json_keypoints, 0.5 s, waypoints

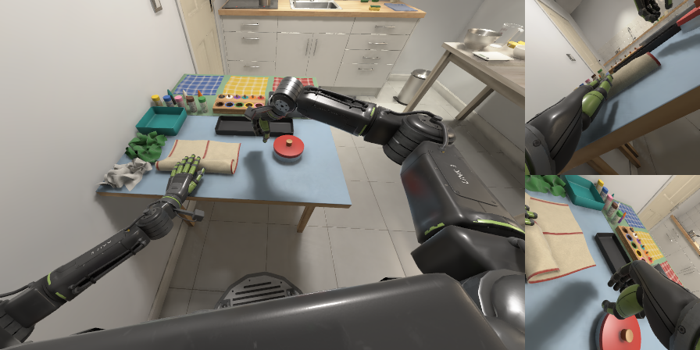R 597 -78 97, 0 0 -100, 91 41 -1, 28, tips 15 25 125, 21 69 125, 4 69 125, -13 68 122, -27 71 109. L 497 182 -25, 53 -14 -84, -83 14 -54, 30, tips 56 -104 74, 27 -144 97, 5 -153 102, -18 -145 97, -40 -122 85. Base. Camera 95 -10 518, 60 -9 -79, -14 -99 0
{"right": {"points": [597.6, -77.6, 217.3, 574.9, -88.0, 97.4, 619.2, -68.4, 97.1], "thumb": [15.4, 25.2, 124.6], "index": [20.9, 68.8, 125.5], "middle": [4.0, 68.5, 125.5], "ring": [-12.7, 68.5, 121.9], "little": [-27.4, 71.1, 109.5]}, "left": {"points": [433.8, 198.9, 76.1, 476.2, 186.0, -38.2, 517.6, 179.0, -11.1], "thumb": [55.7, -103.6, 74.0], "index": [27.3, -143.9, 96.8], "middle": [4.6, -153.4, 102.2], "ring": [-17.5, -145.0, 96.7], "little": [-39.9, -122.5, 85.4]}, "base": [0.0, 0.0, 0.000]}

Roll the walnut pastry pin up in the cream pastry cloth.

{"right": {"points": [597.8, -77.5, 217.1, 575.1, -87.8, 97.3, 619.3, -68.2, 97.0], "thumb": [15.3, 24.9, 124.6], "index": [20.8, 69.4, 125.5], "middle": [4.1, 68.7, 125.1], "ring": [-12.7, 68.5, 121.8], "little": [-27.4, 71.2, 109.5]}, "left": {"points": [441.6, 198.2, 73.4, 482.4, 184.8, -41.3, 523.1, 178.2, -15.8], "thumb": [56.1, -103.5, 74.7], "index": [26.9, -141.6, 98.9], "middle": [4.7, -152.9, 102.4], "ring": [-18.5, -140.1, 102.8], "little": [-39.9, -121.1, 87.0]}, "base": [0.2, 0.0, 0.000]}
